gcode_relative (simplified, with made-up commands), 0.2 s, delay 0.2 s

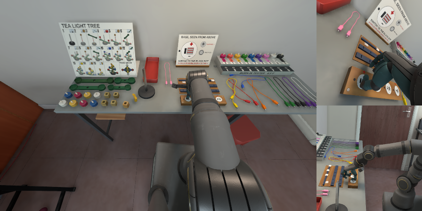R 401 34 29, -5 -1 -100, 95 -31 -5, 16, tips 14 20 90, 14 60 91, 6 36 62. Base. Camera 10 166 478, 56 5 -83, 9 -100 0

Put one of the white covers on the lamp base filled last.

G91 G1 X14.1 Y-1.2 Z5.5 A-1.2 B-0.5 C-7.6 S16.4
